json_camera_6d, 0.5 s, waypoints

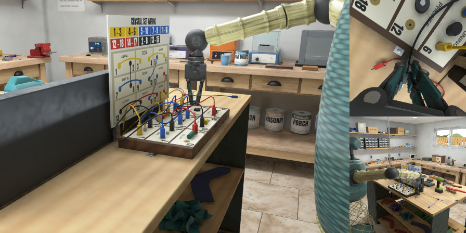R 78 -60 1319, -2 97 26, -100 -4 7, 11. Base. Camera 1219, 2 -96 -27
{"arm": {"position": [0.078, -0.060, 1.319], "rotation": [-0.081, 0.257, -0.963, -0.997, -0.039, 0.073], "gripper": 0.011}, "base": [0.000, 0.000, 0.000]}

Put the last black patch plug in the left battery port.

{"arm": {"position": [0.089, -0.074, 1.309], "rotation": [-0.567, 0.095, -0.818, -0.819, -0.170, 0.548], "gripper": 0.001}, "base": [0.000, 0.000, 0.000]}
